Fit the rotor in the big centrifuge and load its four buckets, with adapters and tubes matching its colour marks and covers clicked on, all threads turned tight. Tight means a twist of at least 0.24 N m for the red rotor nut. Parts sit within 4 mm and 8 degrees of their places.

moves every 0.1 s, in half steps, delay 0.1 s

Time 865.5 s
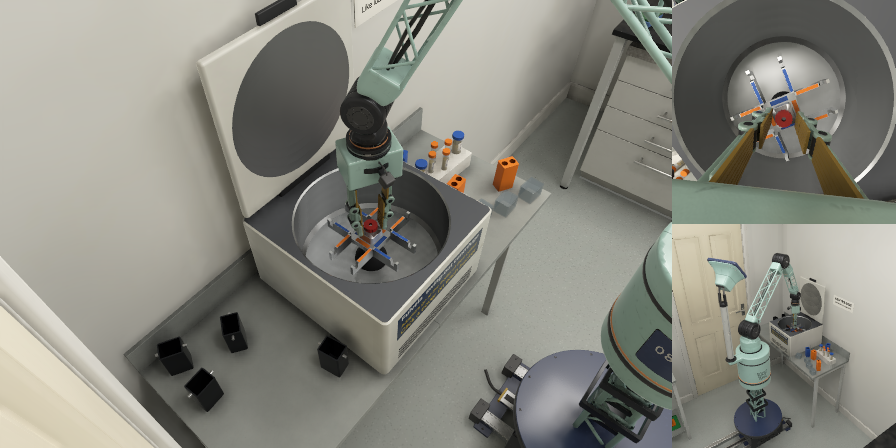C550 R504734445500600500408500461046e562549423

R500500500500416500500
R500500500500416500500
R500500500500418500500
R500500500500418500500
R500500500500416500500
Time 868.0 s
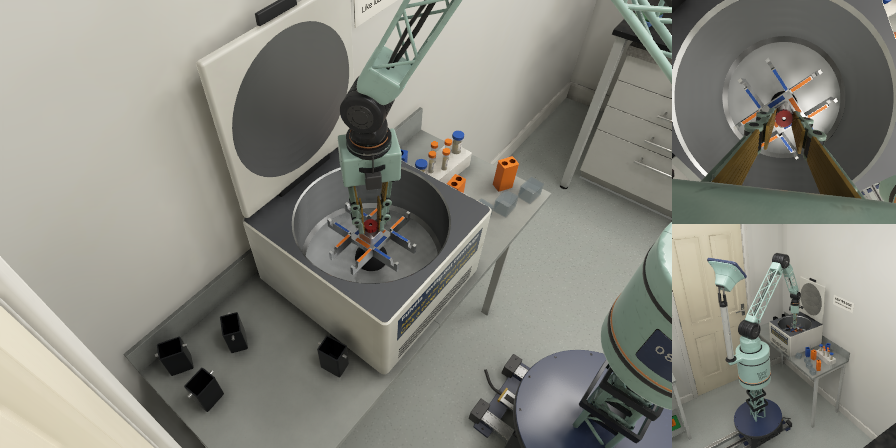C550 R505734445500600500599500512032e562549423

R500502500500502500500
R500502500500528500500
R500502500500562500500
R500502500500582500500
R500502500500586500500
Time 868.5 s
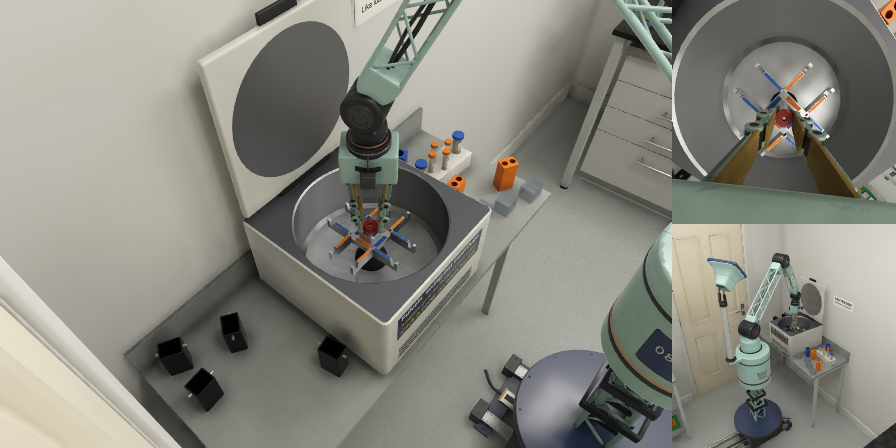C550 R505734445500600500597500476032e562549423

R500502500500586500500
R500502500500586500500
R500500500500586500500
R500500500500586500500
R500500500500586500500
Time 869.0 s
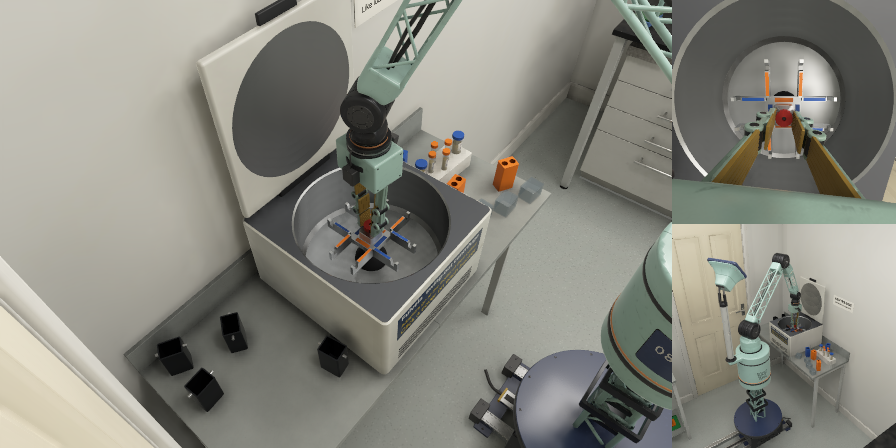C550 R504734445500600500558500419032e562549423

R500500500500586500500
R500500500500586500500
R500500500500586500500
R500500500500586500500
R500500500500586500500
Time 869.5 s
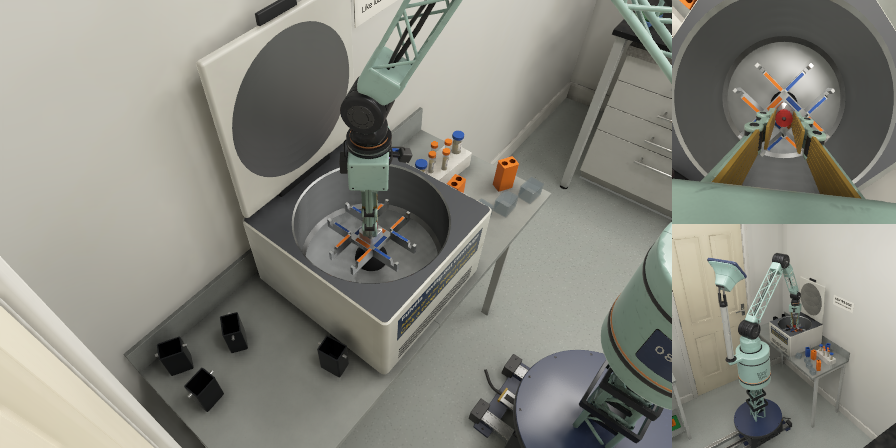C550 R504734445500600500484500401032e562549423

R500500500500584500500
R500500500500584500500
R500500500500586500500
R500500500500586500500
R500500500500586500500
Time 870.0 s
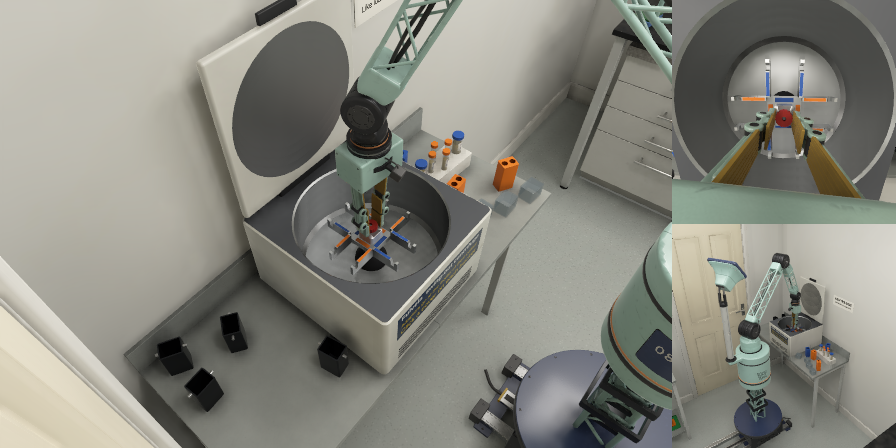C550 R504734445500600500419500441032e562549423

R500500500500586500500
R500500500500586500500
R500500498500586500500
R500500500500586500500
R500500500500584500500
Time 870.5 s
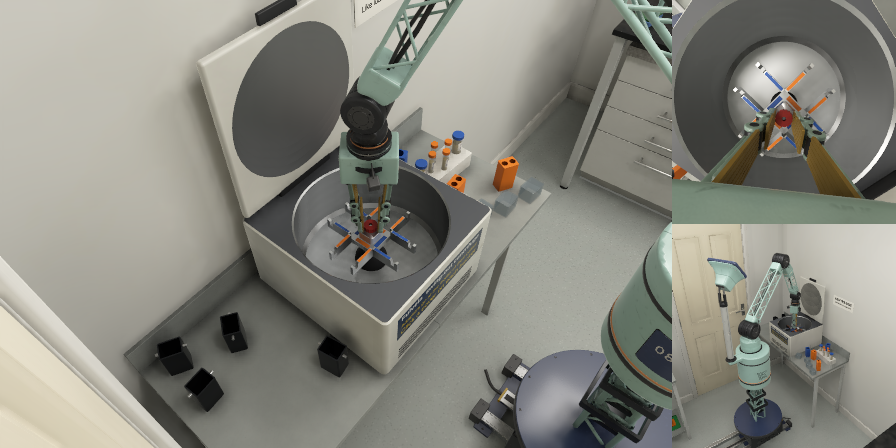C550 R505734446500600501401500515032e562549423

R498500500498584500500
R498500500500586500500
R498500500500586500500
R498500500500586502500
R498500500500586502500
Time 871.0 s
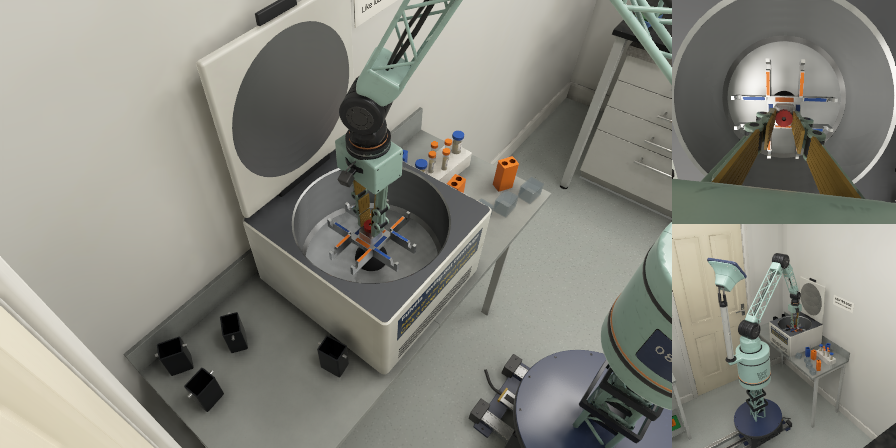C550 R505734445501600501440500580032e562549423

R498500500500586502500
R498500500500586500500
R498500500500582500500
R498500500500556500500
R498500500500524500500
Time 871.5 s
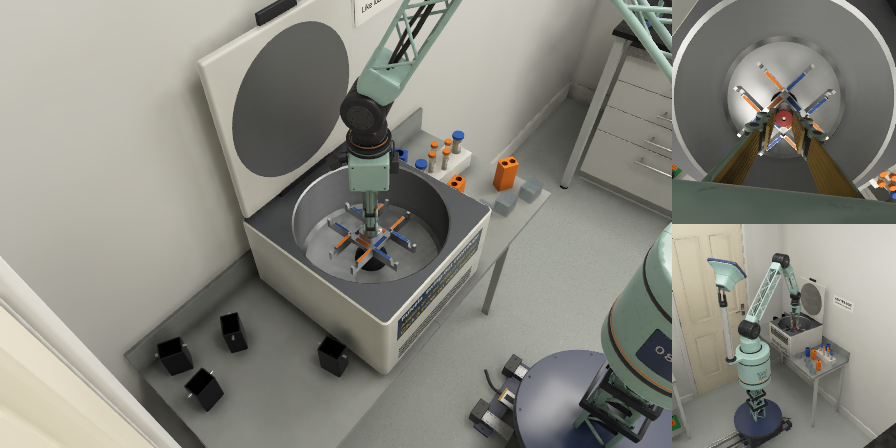C550 R505735445500600500514500599032e562549423

hold
hold
R498500500500500502513
hold
hold
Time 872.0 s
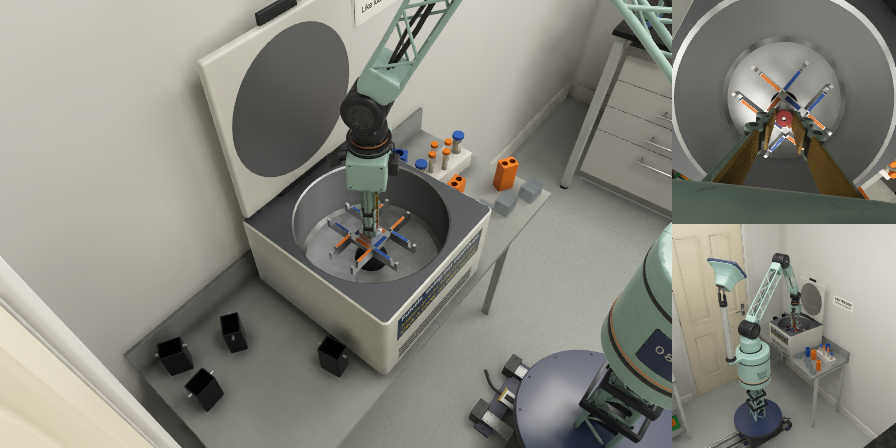C550 R504734445500600500516500599038e562549423

hold
hold
R500500500500492500500
R500500500500482500500
R500502500500458500500
R500502500500434500500
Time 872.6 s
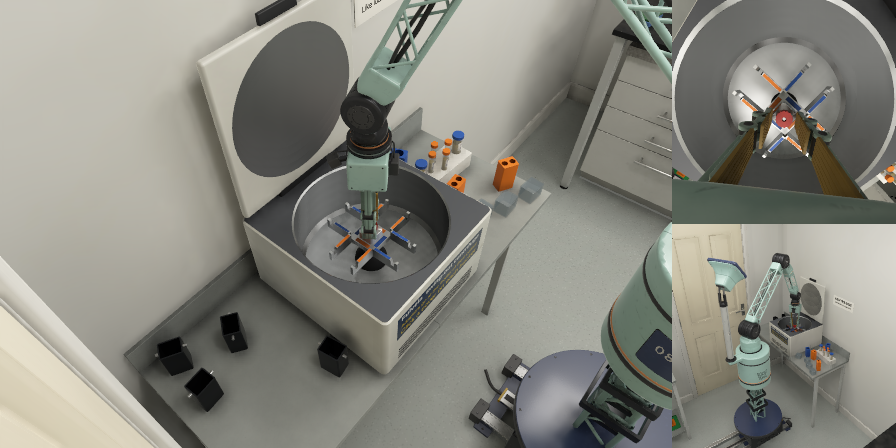C550 R504735445500600500510500599046e562549423

R500500500500420500500
R500498500500416500500
R500500500500416500500
R500500500500416500500
R500500500500416500500
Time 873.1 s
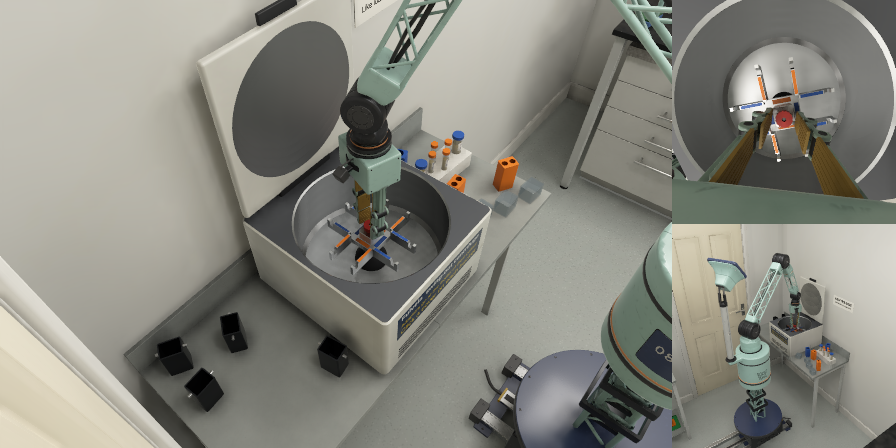C550 R504735445500600500439500579046e562550423

R500500500500416500500
R500500500500416500500
R500500500500416500500
R500500500500416500500
R500500500500416500500
